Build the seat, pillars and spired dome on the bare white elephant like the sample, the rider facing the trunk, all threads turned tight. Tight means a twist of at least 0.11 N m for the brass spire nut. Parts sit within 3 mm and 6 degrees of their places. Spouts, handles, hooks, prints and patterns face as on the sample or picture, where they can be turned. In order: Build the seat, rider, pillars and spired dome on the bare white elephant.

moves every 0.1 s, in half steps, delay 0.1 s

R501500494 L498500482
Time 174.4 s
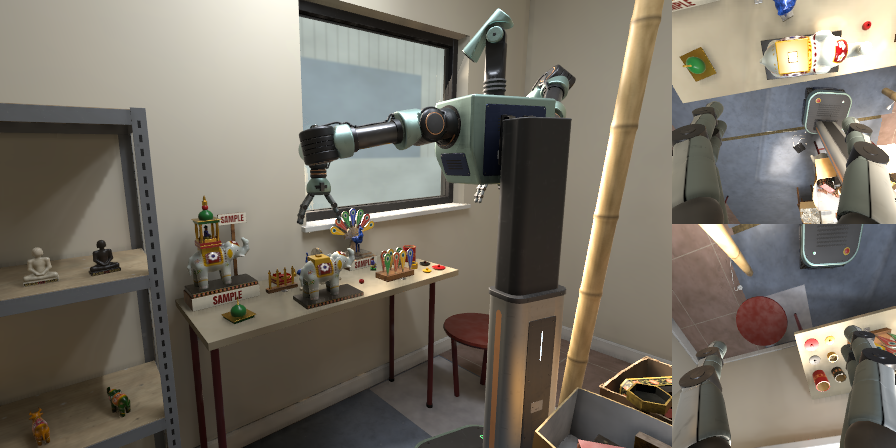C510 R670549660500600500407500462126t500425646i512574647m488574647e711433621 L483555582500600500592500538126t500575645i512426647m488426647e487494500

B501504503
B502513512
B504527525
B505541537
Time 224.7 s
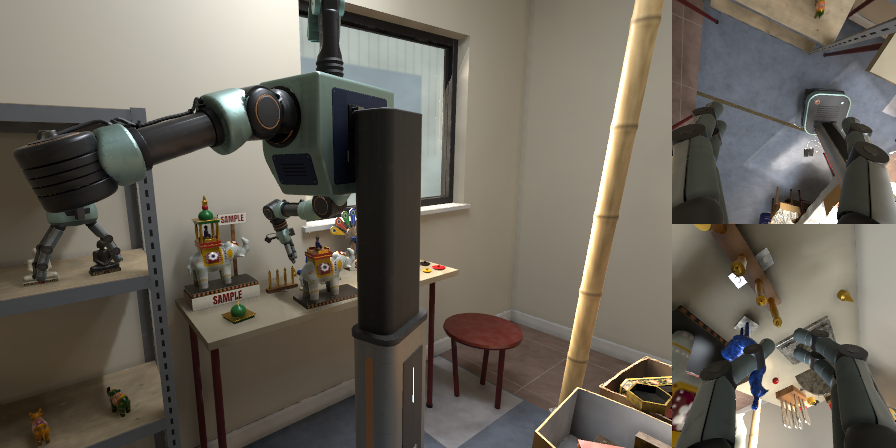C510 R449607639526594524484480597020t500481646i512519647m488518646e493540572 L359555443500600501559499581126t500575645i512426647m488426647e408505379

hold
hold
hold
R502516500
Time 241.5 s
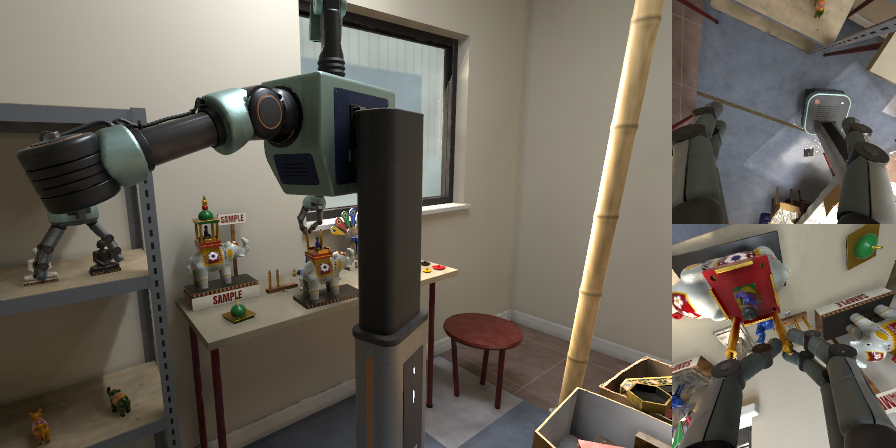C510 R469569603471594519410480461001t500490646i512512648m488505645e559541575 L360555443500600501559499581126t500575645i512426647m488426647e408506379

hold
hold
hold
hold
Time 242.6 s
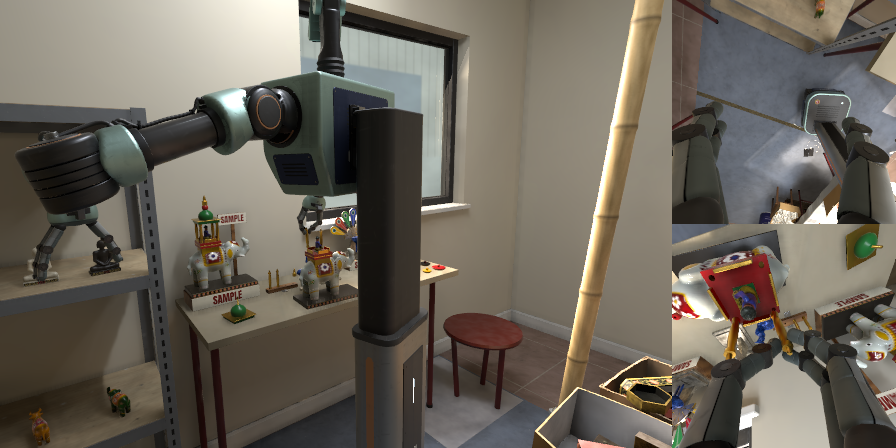C510 R469569603470594518410479461001t500490646i512512648m488505645e561540576 L360555443500600501559499581126t500575645i512426647m488426647e408505379

hold
hold
hold
hold
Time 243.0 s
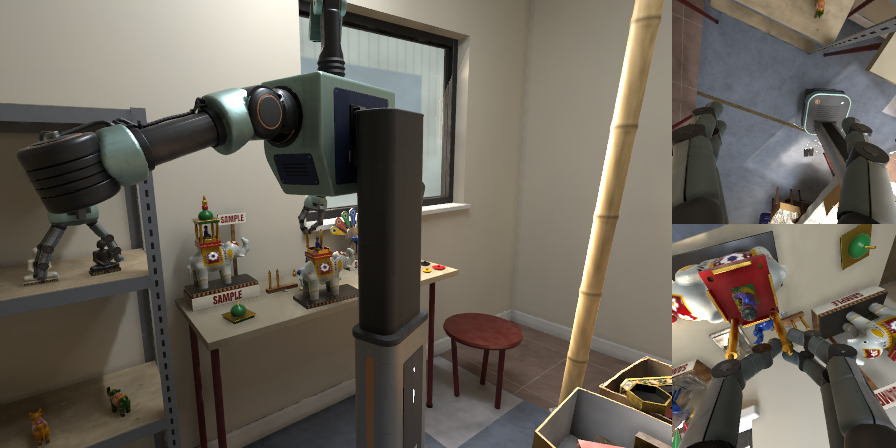C510 R469569603468593517411476461001t500490646i512512648m488505645e564535579 L360555443500600501559500581126t500575645i512426647m488426647e408505379

hold
hold
hold
hold
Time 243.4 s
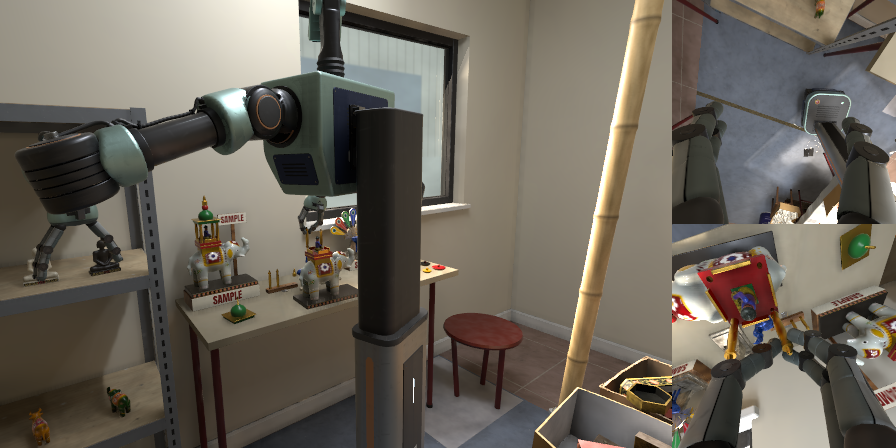C510 R469569603468593517411476461001t500490646i512512648m488505645e564535579 L360555443500600501559499581126t500575645i512426647m488426647e408505379

hold
R502506499
R504508499
R504508499
R504506499
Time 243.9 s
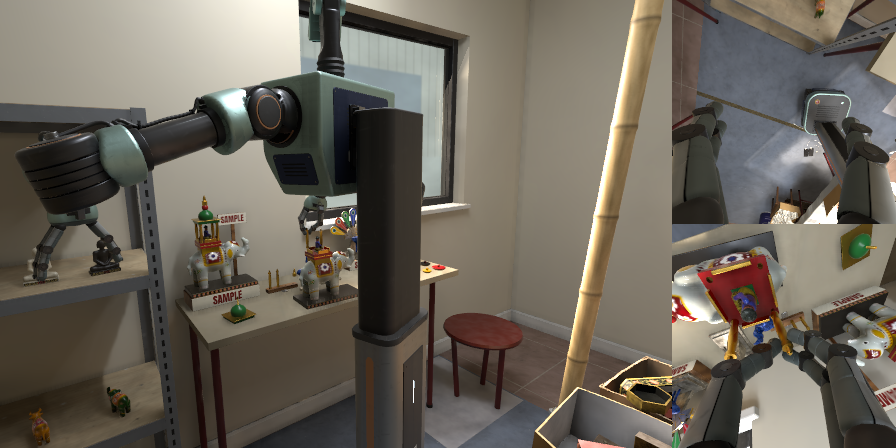C510 R469570603468593517411476461001t500490646i512512648m488505645e564536578 L360555443500600501559499581126t500575645i512426647m488426647e408505379

R502508499
R502510499
R502514500
R502516500
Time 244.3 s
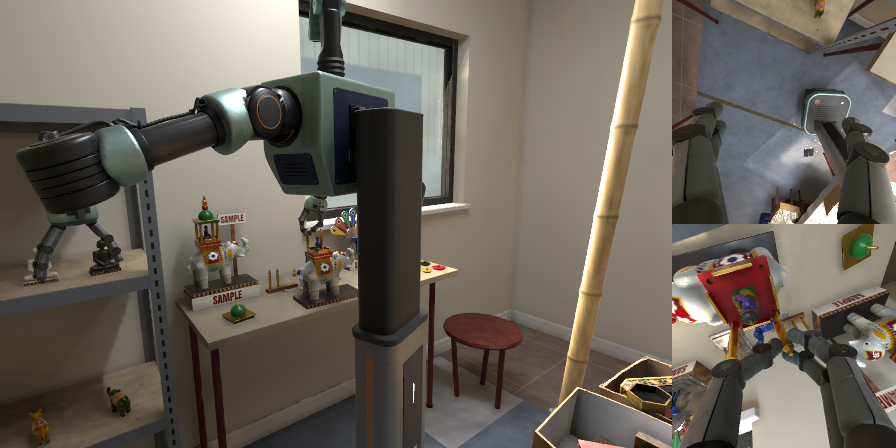C510 R470571603467593517411476461001t500491646i512512648m488505645e565536578 L360555443500600501559499581126t500575645i512426647m488426647e408505379

R502514500500500502500
hold
hold
hold
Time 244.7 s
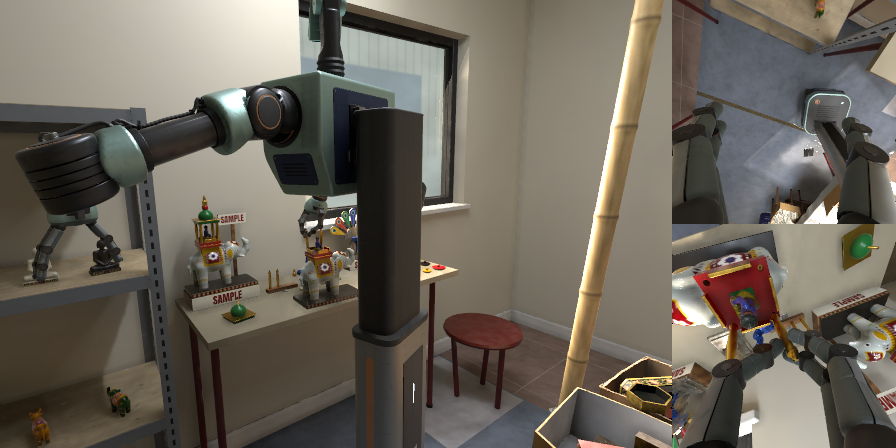C510 R469572603467593517411475461000t500491645i512512648m488505645e565536577 L360555443500600501559499581126t500575645i512426647m488426647e408506379

R504498501
R504490501
R502484500
R502486499
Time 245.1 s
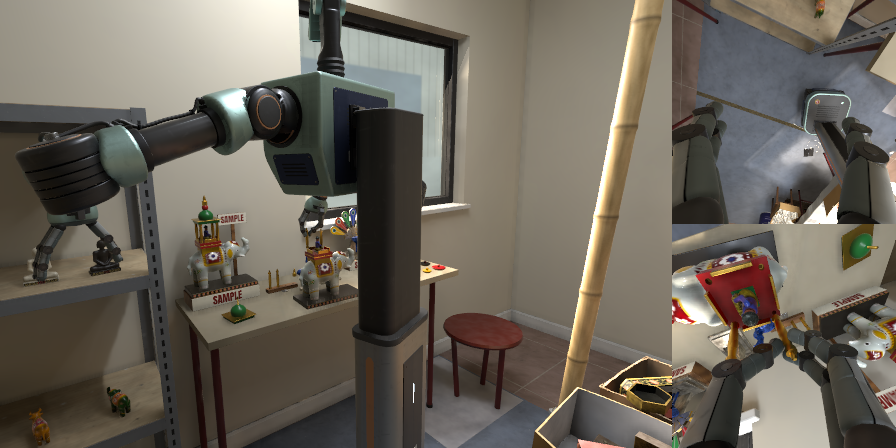C510 R470571603467593517411475461000t500491645i512512648m488505645e565535578 L360555443500600501559499581126t500575645i512426647m488426647e408506379

R502492499
hold
hold
hold
hold
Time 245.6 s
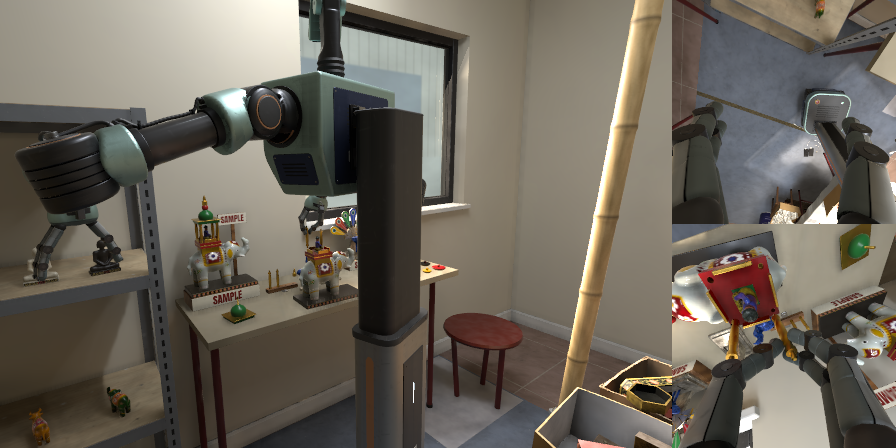C510 R470569603467593517411475461000t500491645i512512648m488505645e566534580 L360555443500600501559499581126t500575645i512426647m488426647e408505379

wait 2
R504506499496500501500t500503499m500499499
R504512499492500500500
R504512501494500501500
R502506500
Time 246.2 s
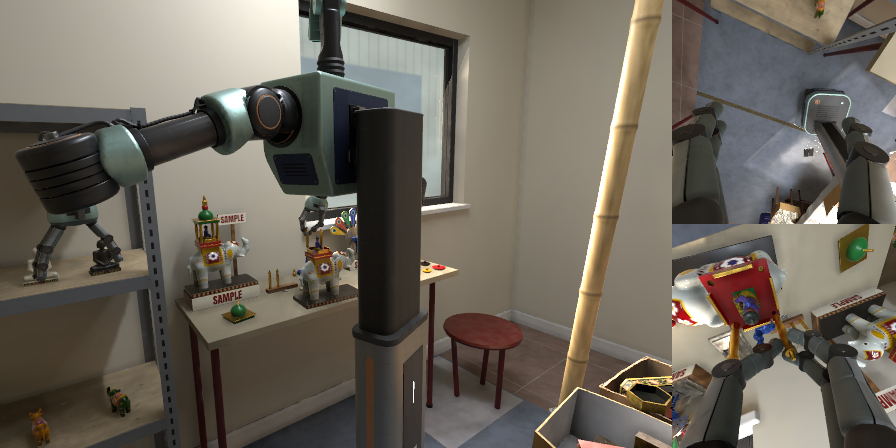C510 R470571603467593513411474462000t500491646i512512647m488505644e566533580 L360555443500600501559499581126t500575645i512426647m488426647e408505379

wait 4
R502502499
hold
hold
R502502499
hold
hold
hold
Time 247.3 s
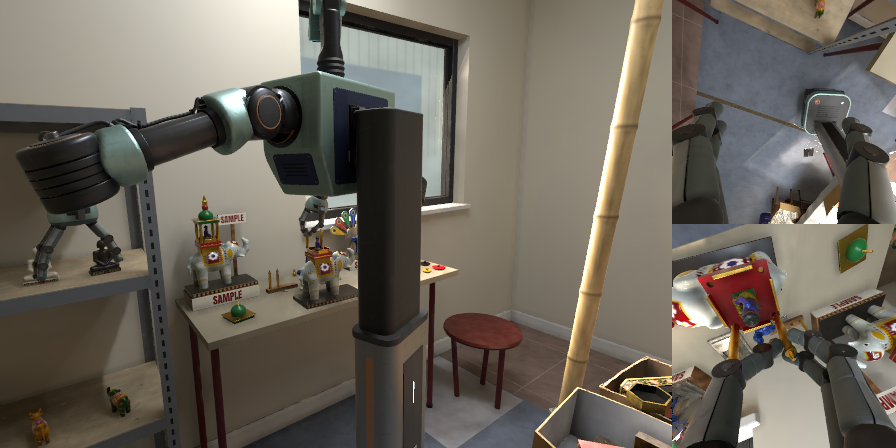C510 R470571603466593513411474462000t500491646i512512647m488505644e566533580 L360555443500600501559499581126t500575645i512426647m488426647e408505379

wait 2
R504502499
R504504499
R504506501
R502508500
R502508500
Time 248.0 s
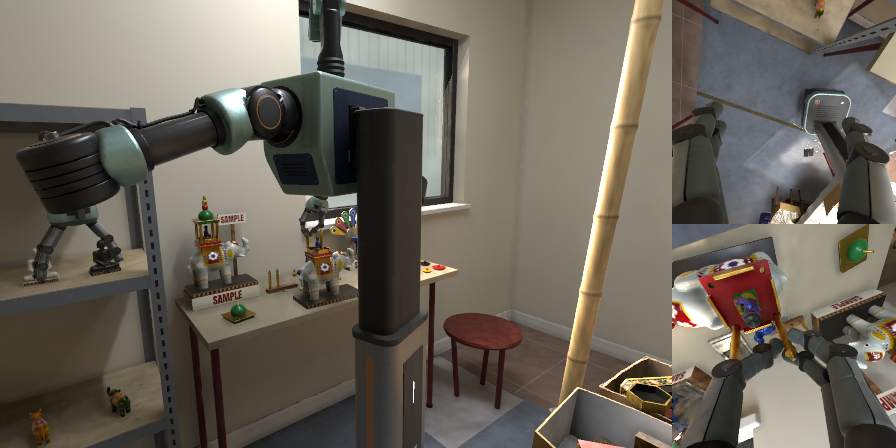C510 R470572603467593513411474462000t500491646i512512647m488505644e567532580 L360555443500600501559499581126t500575645i512426647m488426647e408505379

R500510498
R500512498500500498500
R499514498503500497500
R499510498503500497500
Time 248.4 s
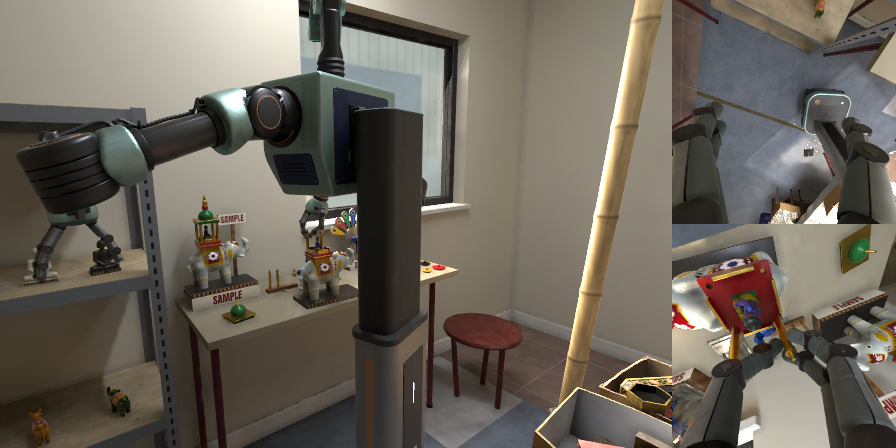C510 R470573603467593513411474462000t500491646i512512647m488505644e566534578 L360555443500600501559499581126t500575645i512426647m488426647e408505379

hold
hold
hold
Rt500502499i500494498
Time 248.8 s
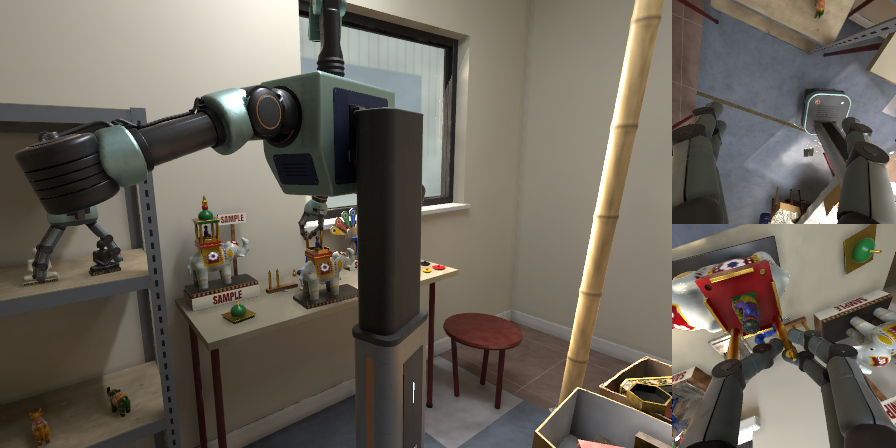C510 R470574603468594514411476462000t500491646i512512647m488505644e564538576 L360555443500600501559499581126t500575645i512426647m488426647e408506379

Rt500501500i500498500
Rt500499500i500501500m500501500
Rt500498500i500502500m500503500
Rt500496500i500503500m500504500
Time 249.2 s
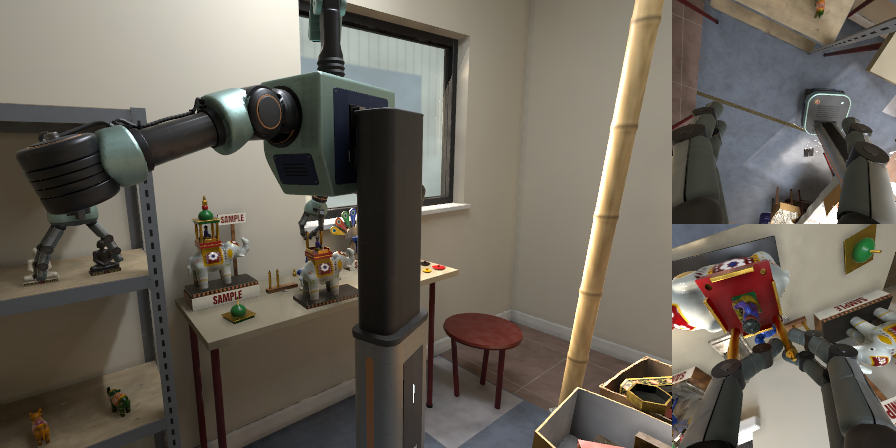C510 R470575603468594514411476462002t500490646i512513648m488505644e564538576 L360555443500600501559499581126t500575645i512426647m488426647e408506379

Rt500495500i500504500m500505501
Rt500494500i500504499m500507501
Ri500502499m500506502
Ri500500499m500505501
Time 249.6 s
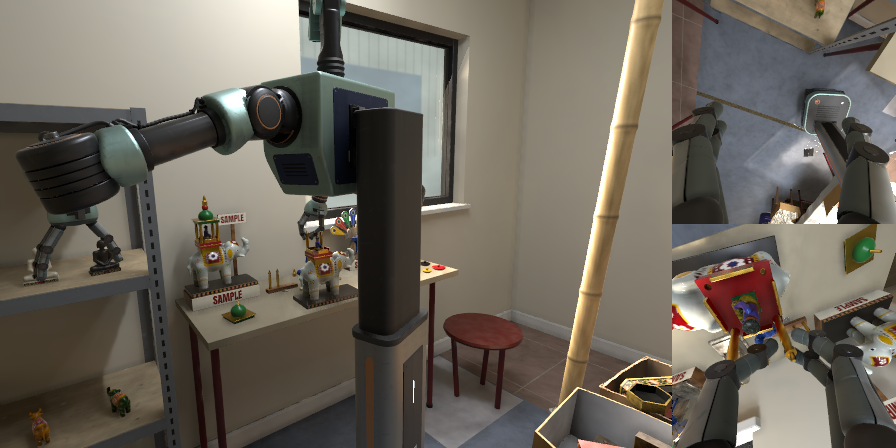C510 R470575603468594514411476462011t500485646i512516647m488510645e564538576 L360555443500600501559499581126t500575645i512426647m488426647e408506379

Rm500503501
hold
hold
R502480499t500498500i500502500m500503500
R502460500500502500500
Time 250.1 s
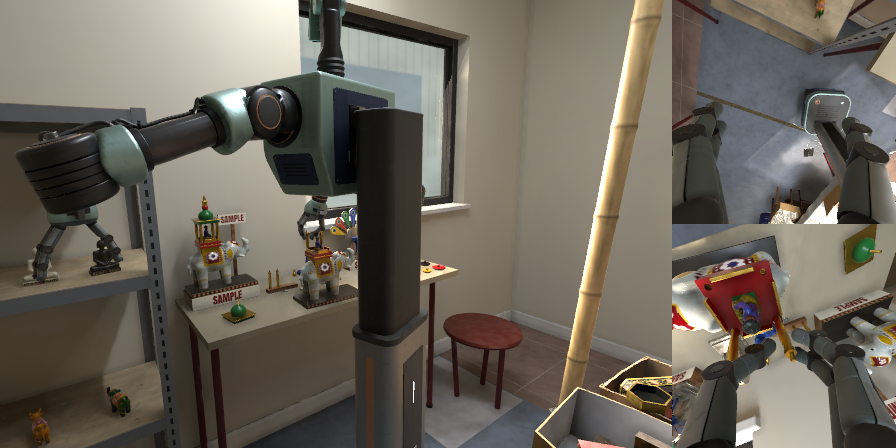C510 R470575603468594514411476462016t500483646i512516647m488515646e564538576 L360555443500600501559499581126t500575645i512426647m488426647e408505379

R494450507499508498500
R482454514499516498500
R467476525497528495500
R455502532497538495500
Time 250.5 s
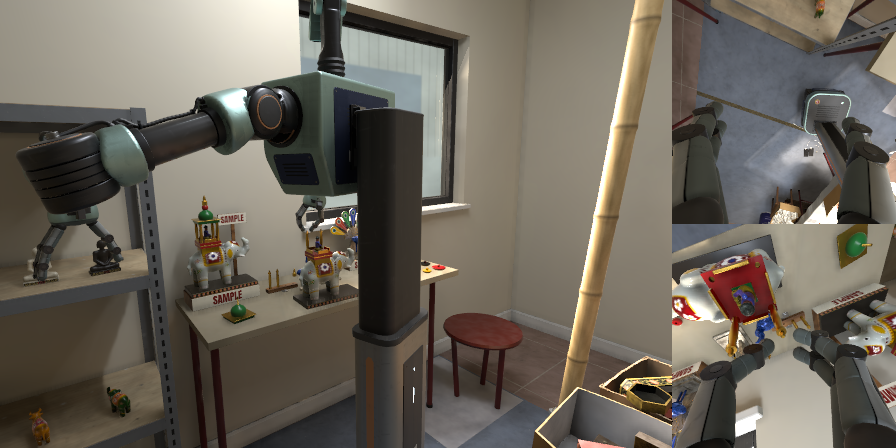C510 R468566605470594515409476467020t500481646i512518647m488518646e559537580 L360555443500600501559500581126t500575645i512426647m488426647e408506379

R447528532497544495500
R446548536499546494500
R445570538501548494500
R445586540501550494500
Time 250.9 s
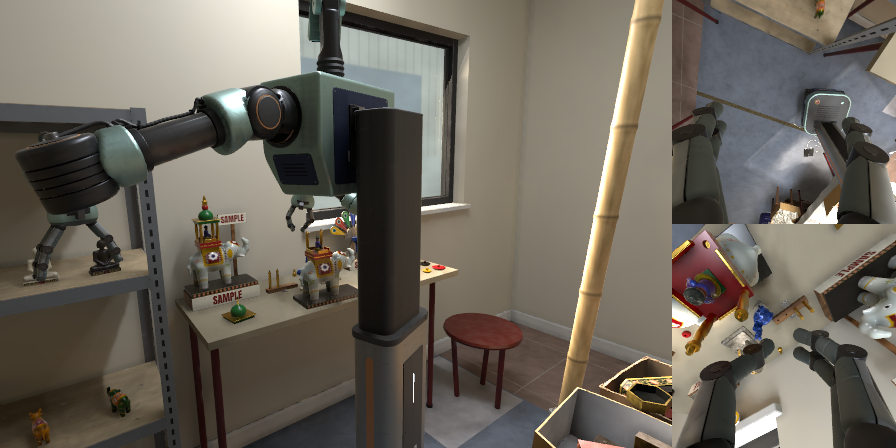C510 R459568611477595520403479491020t500481646i512518647m488518646e534552569 L360555443500600501559499581126t500575645i512426647m488426647e408505379

R445594540503550497500
R443598542507550498500
R443598542509550498500
R444596542508548500500
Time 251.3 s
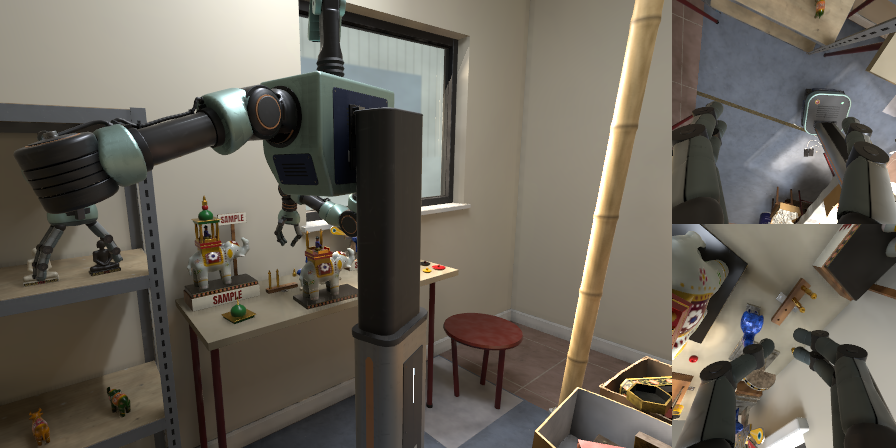C510 R448585619489596526405483525020t500481646i512518647m488518646e514554560 L360555443500600501559499581126t500575645i512426647m488426647e408505379

R452586538508544500500
R464574530508536502500
R479554518506522501500
R494538509
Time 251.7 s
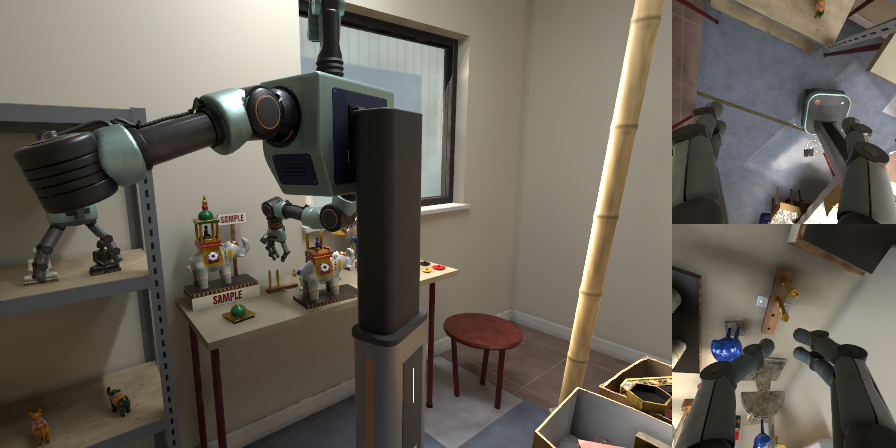C510 R436604627501595532418482555020t500481646i512518647m488518646e499550560 L359555443500600501559499581126t500575645i512426647m488426647e408505379

R501518504
R503508503501500502500
hold
hold
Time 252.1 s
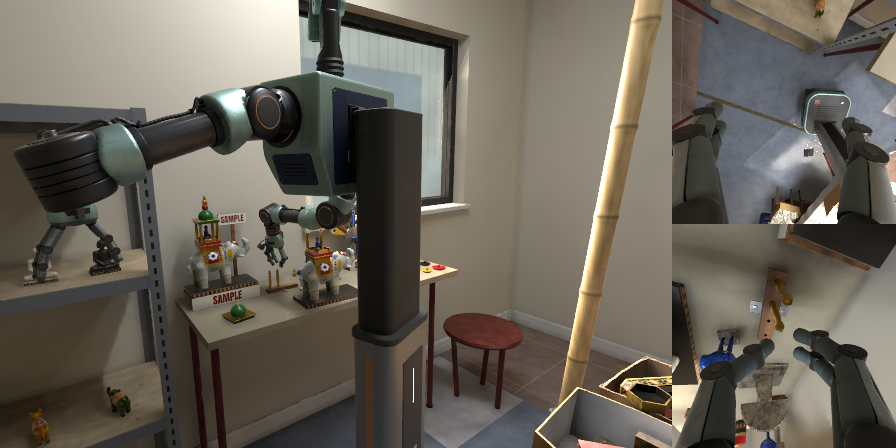C510 R434609629501594534421480558020t500481646i512518647m488518646e497549560 L360555443500600501559499581126t500575645i512426647m488426647e408505379

hold
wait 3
R503500503
hold
hold
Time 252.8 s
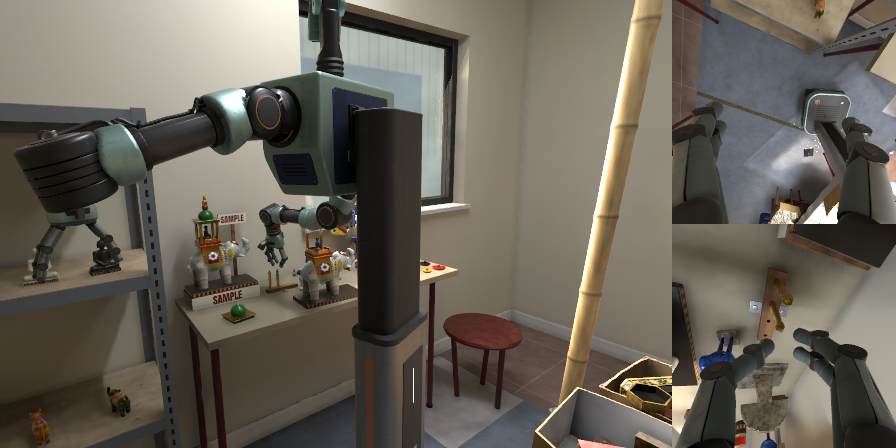C510 R435609629501594534421480558020t500481646i512518647m488518646e497549560 L360555443500600501559499581126t500575645i512426647m488426647e408505379

hold
R504524501
R504546501502500500500
R504552501
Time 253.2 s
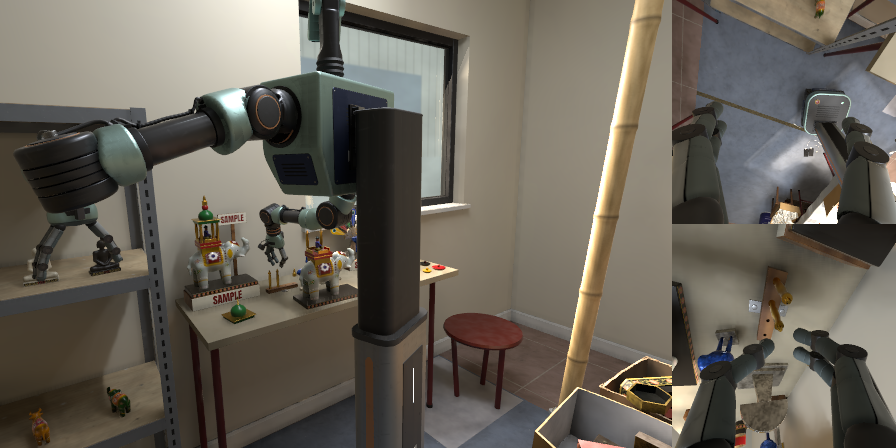C510 R434610629501594534421480558020t500481646i512518647m488518646e497549561 L360555443500600501559499581126t500575645i512426647m488426647e408505379

R502538500
R502522500
hold
hold
